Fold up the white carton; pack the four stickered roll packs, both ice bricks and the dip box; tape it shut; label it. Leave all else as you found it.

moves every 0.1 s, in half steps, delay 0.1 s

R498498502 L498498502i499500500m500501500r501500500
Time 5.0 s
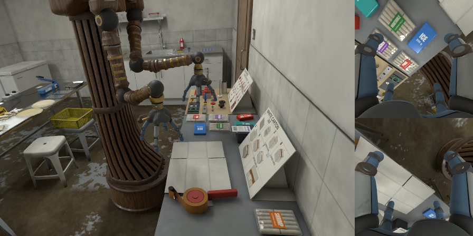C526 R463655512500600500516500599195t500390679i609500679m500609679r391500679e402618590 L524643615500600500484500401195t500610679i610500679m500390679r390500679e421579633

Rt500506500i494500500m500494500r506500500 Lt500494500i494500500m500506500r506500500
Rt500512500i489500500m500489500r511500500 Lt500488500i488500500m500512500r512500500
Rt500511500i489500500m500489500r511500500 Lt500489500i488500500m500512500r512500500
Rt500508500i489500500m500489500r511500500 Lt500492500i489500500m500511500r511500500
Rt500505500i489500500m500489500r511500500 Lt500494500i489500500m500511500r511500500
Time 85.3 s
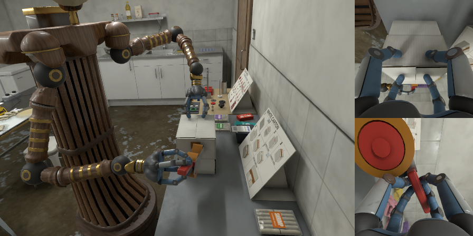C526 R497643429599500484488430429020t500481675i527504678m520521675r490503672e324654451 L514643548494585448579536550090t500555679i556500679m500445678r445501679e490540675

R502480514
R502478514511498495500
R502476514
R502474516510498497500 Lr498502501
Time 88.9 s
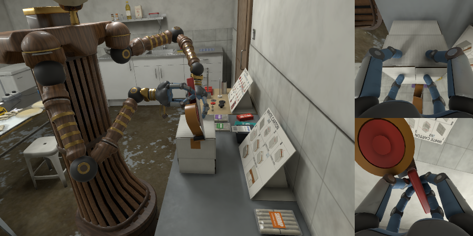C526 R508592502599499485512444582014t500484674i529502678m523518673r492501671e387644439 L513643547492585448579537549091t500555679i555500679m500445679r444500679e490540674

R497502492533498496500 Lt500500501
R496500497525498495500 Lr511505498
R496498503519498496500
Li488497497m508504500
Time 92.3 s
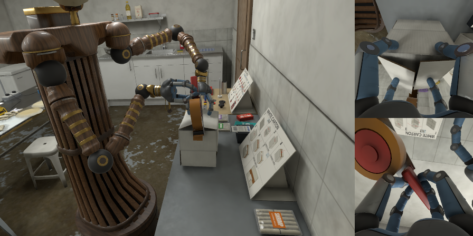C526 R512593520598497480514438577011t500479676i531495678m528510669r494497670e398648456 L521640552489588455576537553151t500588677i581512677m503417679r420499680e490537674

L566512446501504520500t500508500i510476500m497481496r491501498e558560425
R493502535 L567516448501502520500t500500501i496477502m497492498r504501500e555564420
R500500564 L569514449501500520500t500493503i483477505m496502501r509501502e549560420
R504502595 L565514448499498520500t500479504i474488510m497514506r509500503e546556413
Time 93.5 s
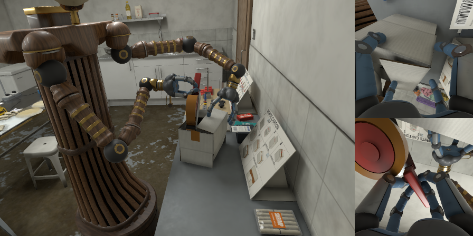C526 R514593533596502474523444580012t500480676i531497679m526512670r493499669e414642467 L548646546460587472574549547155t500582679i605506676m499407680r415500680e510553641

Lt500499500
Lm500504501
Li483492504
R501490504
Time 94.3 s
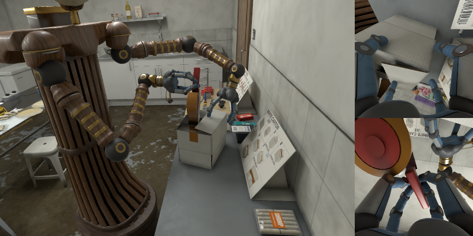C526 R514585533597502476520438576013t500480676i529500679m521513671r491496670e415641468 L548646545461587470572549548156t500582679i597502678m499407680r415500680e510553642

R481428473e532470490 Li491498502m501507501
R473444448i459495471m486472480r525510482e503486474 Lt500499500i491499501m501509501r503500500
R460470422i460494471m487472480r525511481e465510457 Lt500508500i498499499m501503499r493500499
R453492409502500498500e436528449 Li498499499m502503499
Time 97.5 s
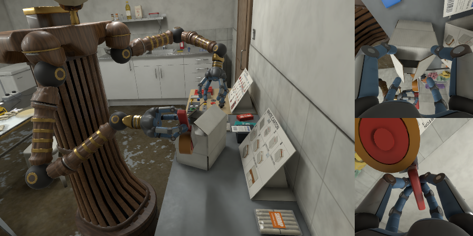C526 R496606447598503481502400498012t500482675i528502679m521514671r491495670e337650440 L537620561478587456590535526124t500572679i572500679m500429679r429500679e492540672

R490552408541498491500e454492500
R490552408542498489500e462490495
R488550410544498490500e469486490 L498498498500500500500
R485546411544498490500e476482483 L496496501
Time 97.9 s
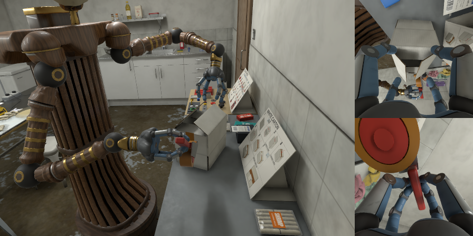C526 R494618427599501483495406466012t500482675i528502679m521514671r491496670e326648440 L536620561478587455590535525124t500572679i572500679m500428679r429500679e489542675

R488532436531500492500e486486484
R494512471e497494492
Re504500499
hold
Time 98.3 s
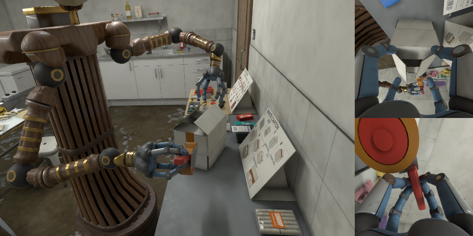C526 R493624415599500484492414450012t500482675i528502679m521514671r491496670e321645437 L536620561479587455590535525124t500572679i572500679m500428679r429500679e489542676

R498496502504500501500
hold
Ri457497470m480473481r522505483
R498498502502500498500 L498498502
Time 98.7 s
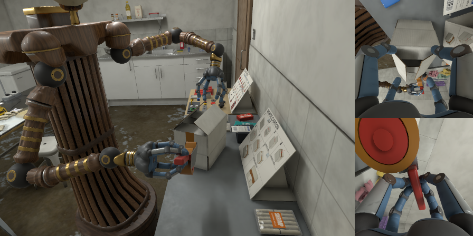C526 R493624416599500484492414449012t500482675i528502679m521514671r491496670e321645437 L536620561479587455590535525124t500572679i572500679m500428679r429500679e489542676

hold
hold
L497502496500502500500
L493518479500508500500
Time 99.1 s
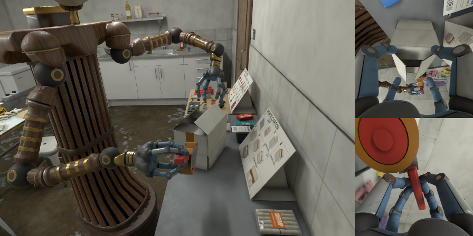C526 R493624416599500484492414449012t500482675i528502679m521514671r491496670e321645437 L536620562479587455590535525124t500572679i572500679m500428679r429500679e489542676

L487536462500514500500e531528466
L489550464500512500500e528532467
L489556476500508500500e521532475
L491558489e514530482
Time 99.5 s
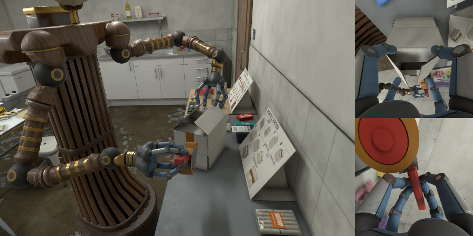C526 R493624416599500484492414449012t500482675i528502679m521514671r491496670e322645437 L534630555474587457592536517124t500572679i572500679m500428679r429500679e494547671

L495558495
L494550497
Rm481473481r522506483 L491542495r500501500
L485526490500496498500
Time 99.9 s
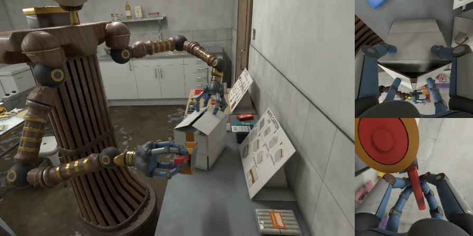C526 R493624416599500484492414449012t500482675i528502679m521514671r491496670e322646437 L533641553474586456592536516126t500572679i572500679m499427679r427499679e496554669

L479512487502492498500m502502500e503494496
L475506489504490499500e502480498
L473506492504488499500r503501501
L471506492502486498500
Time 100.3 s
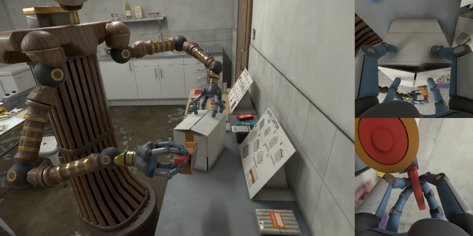C526 R493624416599500484492414449012t500482675i528502679m521514671r491496670e322645437 L530643551476586455591536521126t500572679i572500679m500427679r425499679e495555669

L469504492502484498500m501502500r505502500
L467504492502484498500r506502500
L467504492504484499500m501503501
L465504491504484499500m501503501r506502500e500472498
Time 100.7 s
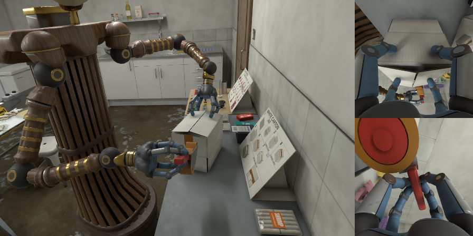C526 R493624416599500484492414449012t500482675i528502679m521514671r491496670e322645437 L524643549482586452588536531126t500572679i573501679m500427678r425499679e493552672

L465504489502482498500r507503500e501472496
L467504490502482500500r507503500e500472498
L469504490502484500500i499498500m500503501r508503500
L471504490504484499500
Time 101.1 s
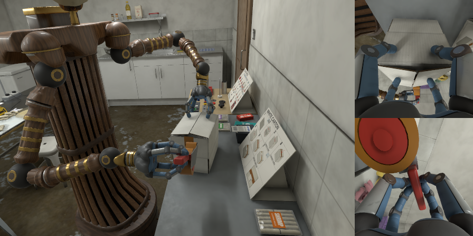C526 R493624416599500484492414449012t500482675i528502679m521514671r491496670e322646437 L518643547488586450583536542125t500572679i573501679m501427679r425499679e492547673

L473504490504486501500i499497499m500503500r509504499
L475504493502488500500
L479504493502490500500m500503500r509504500
Ri457496470r522507483 L486504496i498497500r509503500
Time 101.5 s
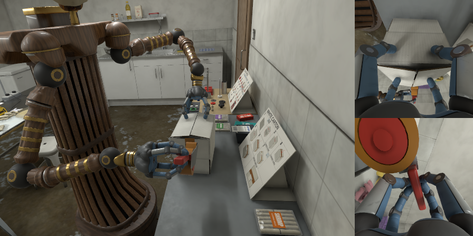C526 R493624416599500484492414449012t500482675i528502679m521514671r491496670e322646437 L513643545492586449580536549125t500572679i573501678m501428679r427500679e491543673

Lm499503500
Li497496501
hold
R496500501 L496504501t500497500i498498501m499505500r507501500
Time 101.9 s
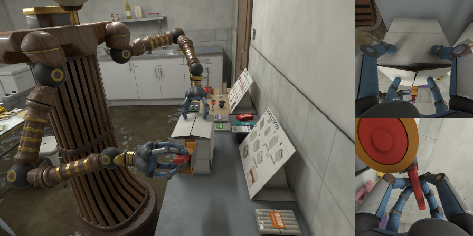C526 R493624416599500484492414449012t500482675i528501679m521514671r491496670e322646437 L512643544493586449579536550125t500572679i573501679m501427679r427500679e491542673

R497510510 L499506506t500492500i499499500m499509500r510500500
R496518516500500500500 L501508510t500488500i500499500m500512500r512500500
R495522520498502500500 L501508510t500493500m500512500e503490496
R497524522498502500500 Lt500503500r512501500e508486489
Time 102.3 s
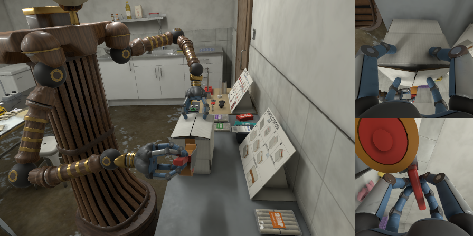C526 R492627418599500483492413451012t500482675i528501679m521514671r491496670e321647439 L513643545493586449579536550117t500564679i573500679m499428679r428498679e491543674

R497524522498502502500 L499506504504498499500m501512500r512502500
R495522520498500502500 L499506504m501512500r512502500
R496514512 L501506508504504501500r512502500
L503504508504508501500m501512499r512502499
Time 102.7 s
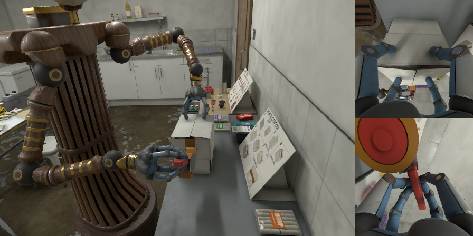C526 R492633422598500483492412453012t500482675i528501679m521514671r491496670e320650446 L513643546493586449579536550118t500568679i573500679m498430679r432498680e491541673

L501508506m502512499r512502499
Lm503512499r512502499
L497508504t500494499i492500499m503508498r508502498
Lt500481497i472500496m503527494r526502494
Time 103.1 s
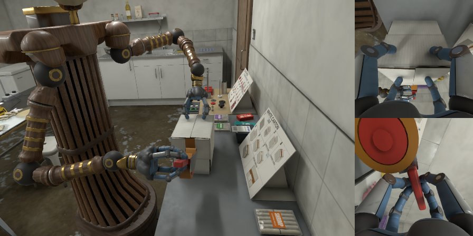C526 R492633422599500483492412453012t500482675i528501679m521514671r491496670e320650446 L514644546491586449580537547115t500568679i573500679m498434679r435498680e491543674

Lt500469492i456500489m503544486r543502486
Lt500469490i458500486m502546483r546502483
R498500502 Lt500481494i472497491m504530490r530504490
R493514505506502499500 Lt500490498i484496496m505514498r514505498
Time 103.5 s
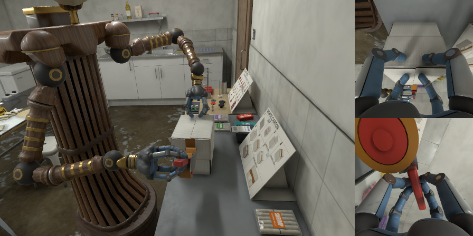C526 R492633423599500483492412453012t500482675i528501679m521514671r491496670e320650446 L514643547491586449580536547050t500539672i538504672m496469668r470495668e490543675

R489526511510504497500e491510521 Lt500500502i498496501m504497506r498505505
R488530517510504497500e486498500 Lt500506504i506496504m504489509r490504508
R487530519510504497500e484488484 Lt500511504i512496504m504482509r483504509
R487530519512504498500e484486482 Lt500511503i515496504m504479509r481504509
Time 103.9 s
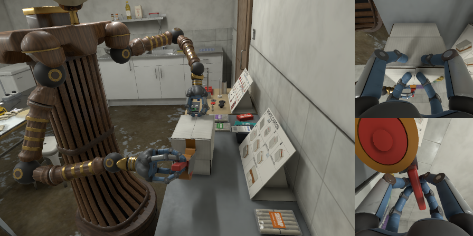C526 R490639425598500480490415449012t500482675i528501679m521514671r491496670e318651449 L514643547491586450580536548048t500541675i540502674m496473668r473496669e490542674

R492518517e493492489 Lt500506503i508499504m504477511r477504510
R500504514e500500498 Lt500508502i508500502m505472509r471505509
R501498510506500499500t499521486i457495470m482472481r522508483e504500499 Lm506474507r471506508
Ri456499469m478473481r522503484 Lm507475506r476507505
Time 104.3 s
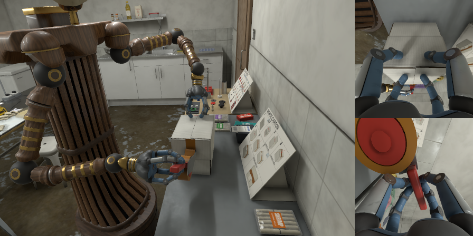C526 R488642428598500478488417446011t500483675i529501679m522514671r491497669e316649447 L514643547491586449580537547081t500553679i553500679m495452677r450496677e490543674

R499496504506498499500 Lt500501500m508484503r485507502
Lm508491502r493507501
Lm507498501r499506501
R498498502502500500500 L498498502500500500500m507502500r503505500
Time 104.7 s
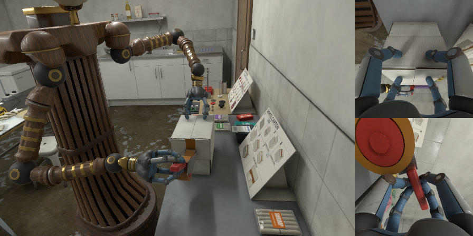C526 R489642428598500479488417445011t500483675i529501680m523514671r492497669e316649446 L514644546491585449580537547103t500555679i555500679m499433681r432500680e491544674

Lm506506500r506505500
R498496502 Lm505508499r509504499
Lm504510499r511504499
Lm504512499r513503499
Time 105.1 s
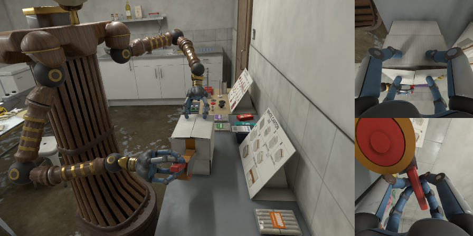C526 R488642428598501479489417445011t500483675i529501679m522514671r492497669e316648446 L514643546491585447580538547102t500555679i555500679m501433681r433501680e490545675

Lm503515498r515503498
R500498502504500499500 Lm503517498r517502498
R501496506508500497500 Lm502518497r517501497
R504496513515500494500e508510513 Li499499500m501516497r515501497
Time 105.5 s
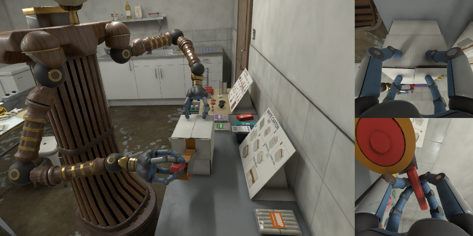C526 R489642428598501479488418444011t500483675i529501680m523514671r492497669e316648446 L514643546491585448580538547096t500555679i556501679m502439680r440502680e490544675

R504498515519500492500e507508509 Lm501515497r513501497
R500498512523498493500 Li498498501m500512498
R501498510525498495500 Li497497501m500511498r510500499
R501496510525500495500e506504503 Lr509500499
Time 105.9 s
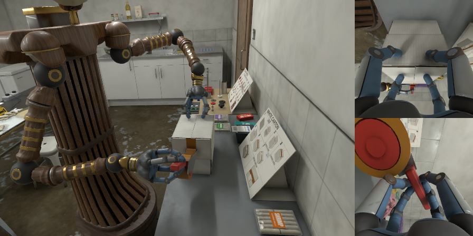C526 R489642430598499479486425435010t500485674i530501680m526514670r494499669e316650447 L514643547491585448580538547090t500556679i556502679m502446679r447501678e490544675

R501496510e506504503 Lt500499500i496496500m500509498r508500499
R501496510510498497500e504502503
Re504502503 Li495496499m500507499r507500499
Li495495499r506500499
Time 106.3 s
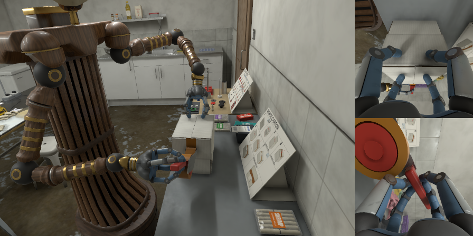C526 R489642429598500479485430430009t500485674i530500680m527514670r494500668e316650447 L514643547491585448580537547088t500555679i557502680m501448678r447501678e490544675

Lt500498500m500506499
R502496512515500496500e505504505 Li494495499m500505500r505500500
R502496512521500495500e505504505
R502496514523498495500e505504505 Lm501504500
R502496516525498493500e503504504 Li494495498r504500500
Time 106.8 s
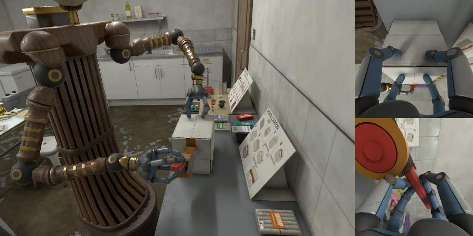C526 R489642429598500478483433428009t500485674i531500680m527514670r494501668e316650447 L514643547491585448580537547087t500555679i557501680m500448678r447500679e490544675

Re503504504 Li493494498m500503500
Lr503500500
R502496516510498497500 Li492493498m499502500r502500500
Lm499501501r501500500
Li491493498
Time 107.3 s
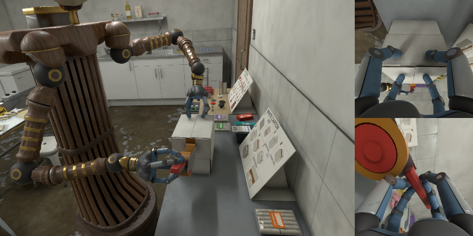C526 R489643429598500478482439423009t500486674i531501679m527514670r494501668e316649447 L514643547491585448580537547087t500555679i557501679m501448678r448500678e489544676

R504490517508498497500 Lm499500501
R506486517 Li491493498r500500501
R504484517e509494481 Lm499499501
R502480516 Li490493497r499500500
R502478516 Lm500499501
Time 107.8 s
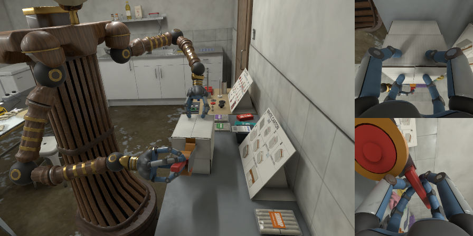C526 R490641429598500478483438423009t500486674i531500679m527514670r494501668e317648444 L514643548491585448580537546088t500555679i557501679m500447678r447500678e489544676

R502476516e507490479 Li489493498m501499501r498501501
R502476516512498498500e507486475 Li489492498
R502476516e509490479 Lm502498502
R502474516513498496500e508494485 Lt500500499r498501501
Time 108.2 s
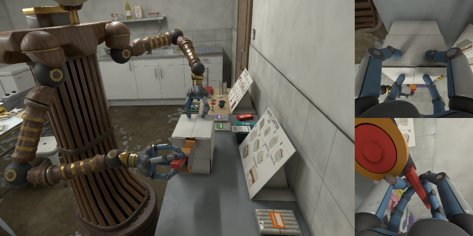C526 R490637429598500478483439423009t500486674i531500679m527514670r494501668e317645438 L514643548491585448580537547088t500554679i557501679m499447678r447499678e489544676

R502472516510498497500 Li488492497
R500462516500498500500 Lr497501501
R498454500483502504500 Li491496498m504500500r499503501
R498446498475502505500 Lt500500501m506501499
